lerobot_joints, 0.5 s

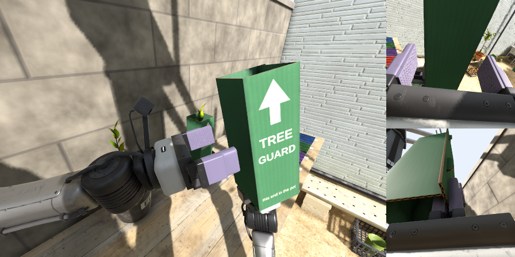R joints 35 -10 -1 99 147 -45 -56, 542 -122 385, 7 25 97, 95 29 -14, 2. L joints 100 39 -79 117 8 -9 -77, 480 -24 471, 30 -93 22, -95 -28 14, 94. Torso joints 293. Base. Head 3 27. Camera 251 5 622, 89 5 -45, 5 -100 0
{"right_j1.pos": 34.5, "right_j2.pos": -10.5, "right_j3.pos": -0.7, "right_j4.pos": 99.4, "right_j5.pos": 147.3, "right_j6.pos": -44.6, "right_j7.pos": -55.6, "right_grip.pos": 3, "left_j1.pos": 99.7, "left_j2.pos": 38.7, "left_j3.pos": -78.8, "left_j4.pos": 117.0, "left_j5.pos": 8.1, "left_j6.pos": -8.5, "left_j7.pos": -76.7, "left_grip.pos": 100, "t1.pos": 292.5, "forward.pos": 0.0, "left.pos": 0.0, "turn_left.pos": 0.0, "pan.pos": 3.0, "tilt.pos": 27.0}

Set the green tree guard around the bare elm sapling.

{"right_j1.pos": 34.5, "right_j2.pos": -10.4, "right_j3.pos": -0.7, "right_j4.pos": 99.4, "right_j5.pos": 147.3, "right_j6.pos": -44.5, "right_j7.pos": -55.6, "right_grip.pos": 0, "left_j1.pos": 100.2, "left_j2.pos": 36.6, "left_j3.pos": -79.0, "left_j4.pos": 115.6, "left_j5.pos": 8.0, "left_j6.pos": -9.8, "left_j7.pos": -76.7, "left_grip.pos": 100, "t1.pos": 292.6, "forward.pos": 0.0, "left.pos": 0.0, "turn_left.pos": 0.0, "pan.pos": 3.0, "tilt.pos": 27.2}
